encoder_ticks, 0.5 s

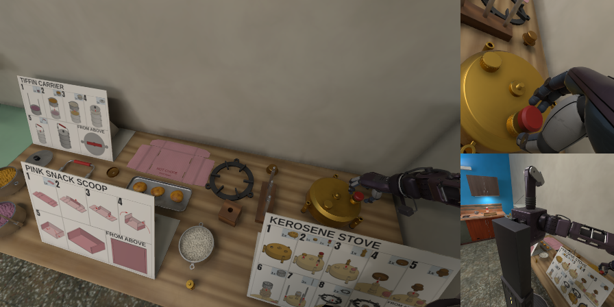R joints 71 71 -126 64 -3 32 74, 415 -454 127, 0 0 -100, 80 60 0, 35, tips 12 15 104, 20 63 106, 5 63 105, -8 34 56, -18 32 50. Torso joints 862. Base. Camera 126 -11 757, 62 -5 -78, -8 -100 0
2861,2856,618,2780,2009,2410,2892,35,12,15,104,20,63,106,5,63,105,-8,34,56,-18,32,50,862,0,0,2048

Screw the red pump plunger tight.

2818,2784,647,2615,1976,2629,2769,11,13,24,103,19,54,104,5,56,104,-8,34,55,-17,32,50,862,0,0,2048
